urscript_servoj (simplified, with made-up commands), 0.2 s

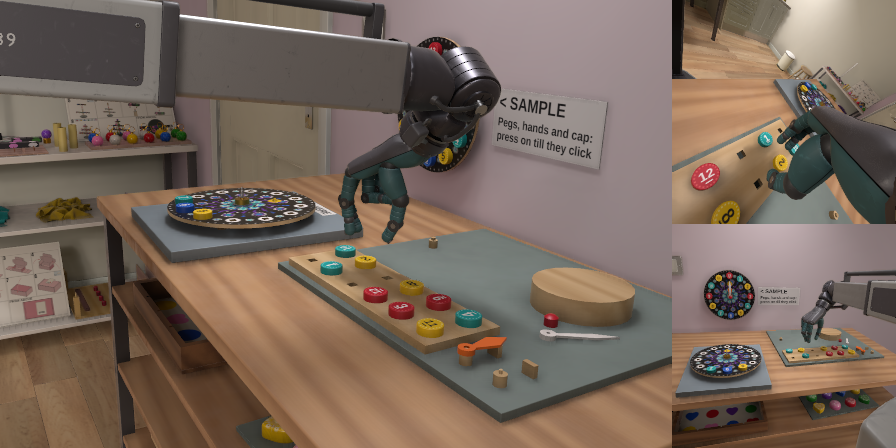R joints 11 84 230 34 -104 -118, 689 -30 89, -1 3 -100, -34 94 3, 39, tips 15 20 122, 24 75 123, 6 74 123, -9 32 78, -18 32 70. Torso joints 705. Base. Camera 137 -738 350, 55 79 -27, 82 -57 2
servoj([0.1929, 1.4730, 0.230, 0.5853, -1.8173, -2.0664])
rq_move(148)
set_thumb([0.015, 0.020, 0.122])
set_index([0.024, 0.075, 0.123])
set_middle([0.006, 0.074, 0.123])
set_ring([-0.009, 0.032, 0.078])
set_little([-0.018, 0.032, 0.070])
set_torso([0.705])
set_base([0.000, 0.000, 0.0000])

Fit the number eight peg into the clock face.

servoj([0.2636, 1.4622, 0.246, 0.5635, -1.8117, -2.0796])
set_thumb([0.015, 0.021, 0.122])
set_index([0.024, 0.074, 0.123])
set_little([-0.018, 0.033, 0.071])
set_base([0.000, 0.000, 0.0001])
